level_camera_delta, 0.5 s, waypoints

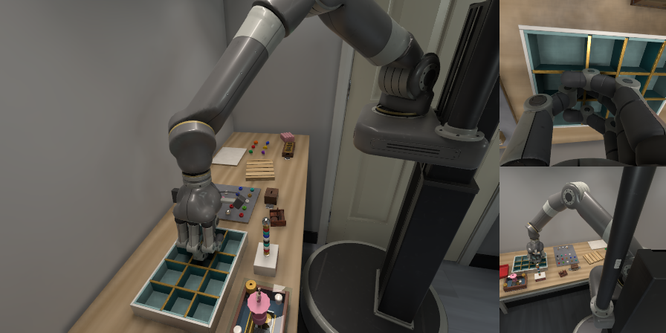R -127 444 412, -2 99 -10, -26 -10 -96, 0, tips 0 -9 175, 30 -18 148, 0 13 177, -30 -18 147. Camera 485, -2 48 88, 100 5 0

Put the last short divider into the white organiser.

R500501500500500500513t500491499i500500500m500507499r500500500
